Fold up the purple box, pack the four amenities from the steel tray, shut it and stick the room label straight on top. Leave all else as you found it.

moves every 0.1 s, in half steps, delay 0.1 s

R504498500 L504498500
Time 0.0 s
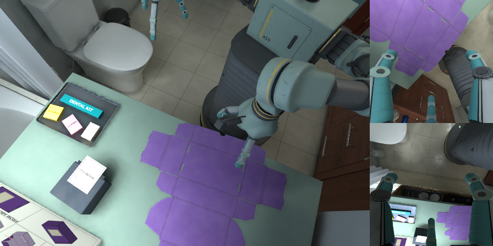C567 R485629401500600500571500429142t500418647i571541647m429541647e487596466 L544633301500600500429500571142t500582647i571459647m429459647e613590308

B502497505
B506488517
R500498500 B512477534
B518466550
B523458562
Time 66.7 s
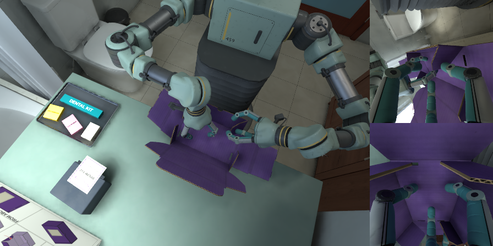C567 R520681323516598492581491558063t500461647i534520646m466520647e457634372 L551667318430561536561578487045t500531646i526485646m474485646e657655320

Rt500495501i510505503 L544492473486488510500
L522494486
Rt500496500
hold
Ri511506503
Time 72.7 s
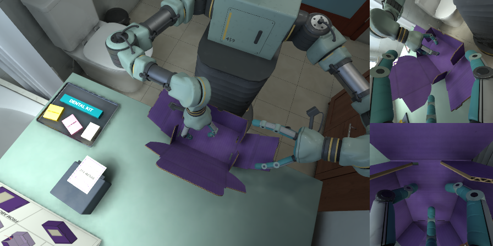C567 R520681322516598492581491558064t500460647i535520647m466520647e457634372 L562646303424554535561542567142t500582646i571459647m429459647e658644319

Lt500505498i504497498m496498498
Lt500514492i513493492m487493492
Lt500522485i520488486m480489486
Lt500521483i520488484m480488484
Lt500514488i514492488m486492488
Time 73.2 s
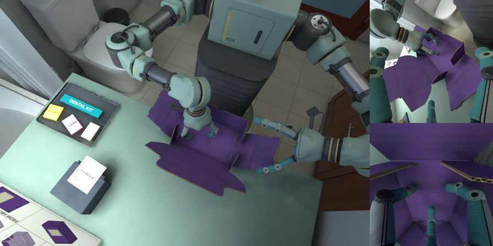C567 R520681322516598493581491558064t500460646i535520646m466520647e457634372 L562646303424554535561542567142t500606630i591447633m409447633e658644319

hold
Ri513506503
hold
L494504504
L472534512
Rt500498501 L446570523
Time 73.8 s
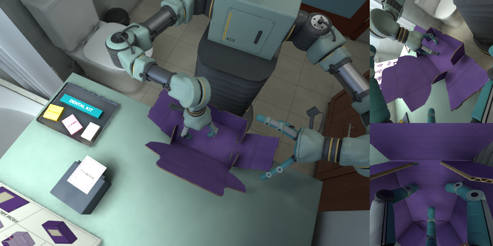C567 R520681322516598493581491558064t500460646i535520646m466520647e457634372 L561648303424554535561542567142t500609627i594446630m405445629e658644319

L430602527500506500500
L426612525500512500500
L432600519502516502500
L440580517502514504500
L448552515504512506500
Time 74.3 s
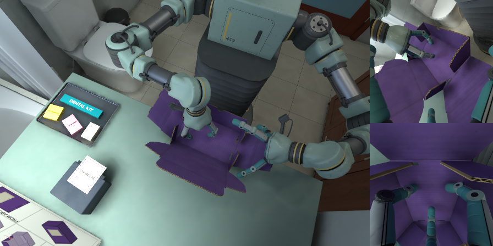C567 R520681322516598493581491558064t500460647i535520646m466520647e457634372 L549666307426554541565542563142t500609627i594446630m405445629e650655317

L456532519504508508500
L470512528504500508500
L485502540504490508500
L493494538502484508500e536504515
L494494530504482506500e536486511
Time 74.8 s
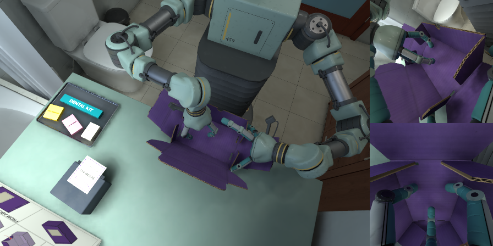C567 R520681322516598493581491558064t500460647i535520646m466520647e457634372 L544670312423549541562544565142t500609627i594446630m404444628e650660318

L488492512e522478504
Ri512506503 L484492498t500497502i499500501
L486494494502498502500i495503504m505503505
L490494494t500496503i494504505m507503506
L496494498t500496503i493504505m508504507
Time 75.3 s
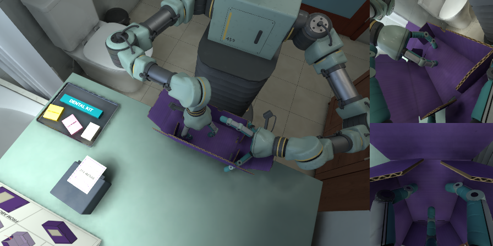C567 R520681322516598493581491558064t500460647i535520647m466520647e457634372 L542669312420547537557544569142t500606629i589449634m404446629e652657318

L498492500500502502500t500496503i495503504m508503507
L498492500500502504500m507502505
hold
L498492502
L498492502500502502500t500495504i496502502m508503505
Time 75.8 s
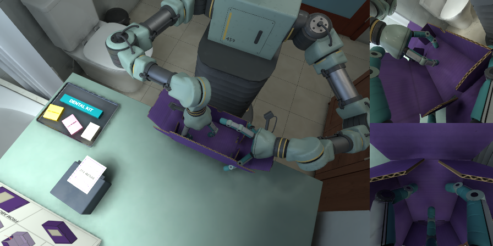C567 R520681322516598492581491558064t500460647i535520647m466520647e457634372 L542668312419546537556544570142t500603631i585451637m408448632e652657319

L498490502500502502500
L498492500i496502502
L498492500500502502500t500496503i496502502m506502504
Lt500496503m506502504
hold
